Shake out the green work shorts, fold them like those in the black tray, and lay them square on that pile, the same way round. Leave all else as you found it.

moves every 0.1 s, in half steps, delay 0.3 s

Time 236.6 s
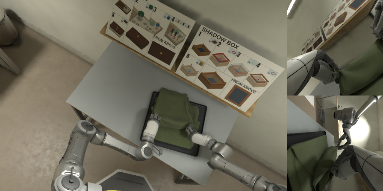C569 R598848330491564576402482503000t518549632i518562636m505557634r489554631e658757238 L546848343518575563479566427000t518451632i525438636m507440635r489445631e448806311

R492528461504500499500t503525487e498516488 L492528463500498500500t503475487
R492526461504500499500t503525487e498516488 L490526463t503475487
R490526463504500499500t503525487 L492526463500498500500t503475487
R490526461504500499500t503525487 L492526463t503475487e510516480
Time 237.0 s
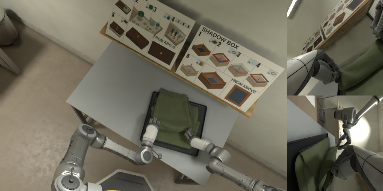C569 R597853324491563577402482503000t518549632i518562636m505557634r489554631e658760234 L545853337517575563480566427000t518451632i525438636m507440635r489445631e449809308

R492524461504500499500t503525487 L492524463500498500500t503475487e508514481
R492522463504500499500t503525487 L492524463t503475487e507516477
R491518465504500499500t503525487 L491520465500498500500t503475487e505516477
R490514470t503525487 L493514471t503475487
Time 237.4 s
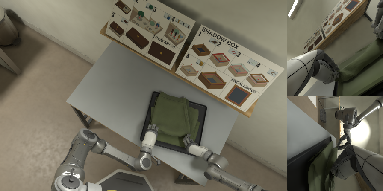C569 R595859315491561579402483502000t518549632i518562636m505557634r489554631e658765229 L543860328516575564481566427000t518451632i525438636m507440635r489445631e450814302

R492510475t503525487 L492510475t503475487r500501500
R495504485t503525487 L495504485t503475487
Rt503525487 Lt503475487
Rt503525487 Lt503475487m499510495
